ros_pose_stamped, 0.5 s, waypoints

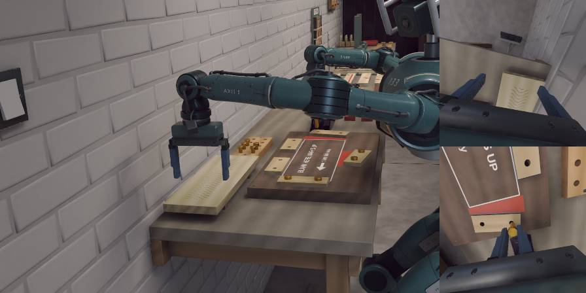R 378 -323 103, 0 0 -100, 100 -1 0, 19. L 546 407 126, 0 -1 -100, 100 0 0, 110. Base. Camera 114 1540 523, 31 -91 -27, -95 -30 -6
right_pose: {position: {x: 0.3782, y: -0.3230, z: 0.1029}, orientation: {x: -0.711, y: -0.703, z: -0.002, w: 0.002}}
right_gripper: {position: 0.0187}
left_pose: {position: {x: 0.5456, y: 0.4066, z: 0.1262}, orientation: {x: 0.707, y: 0.707, z: -0.005, w: 0.003}}
left_gripper: {position: 0.1100}
base: {forward: 0.0000, left: 0.0000, turn_left: 0.000}

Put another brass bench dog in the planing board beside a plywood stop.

right_pose: {position: {x: 0.3740, y: -0.3264, z: 0.0844}, orientation: {x: -0.711, y: -0.703, z: 0.000, w: -0.008}}
right_gripper: {position: 0.0097}
left_pose: {position: {x: 0.5457, y: 0.4067, z: 0.1261}, orientation: {x: 0.707, y: 0.707, z: -0.005, w: 0.003}}
base: {forward: 0.0000, left: -0.0002, turn_left: 0.000}
